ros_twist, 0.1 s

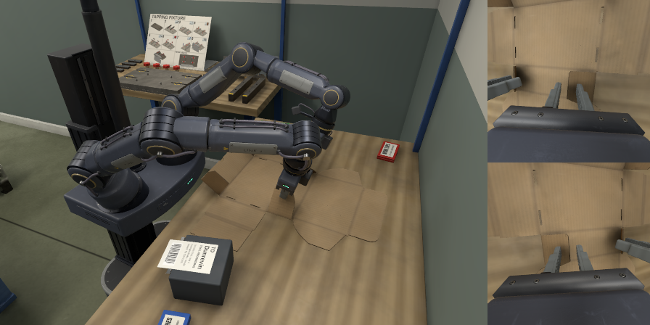R 574 3 899, -26 27 -93, -1 96 29, 30. L 573 142 899, -26 -27 -93, 0 96 -28, 30. Base. Camera 805 -650 1471, -40 72 -57, 88 47 -3

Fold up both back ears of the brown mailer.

right_twist: {linear: {x: -0.001, y: -0.110, z: 0.006}, angular: {x: -0.66, y: -0.02, z: 0.00}}
right_gripper: {position: 0.030}
left_twist: {linear: {x: -0.006, y: 0.113, z: 0.012}, angular: {x: 0.65, y: 0.02, z: 0.04}}
left_gripper: {position: 0.030}
cmd_vel: {linear: {x: 0.000, y: 0.000}, angular: {z: 0.00}}
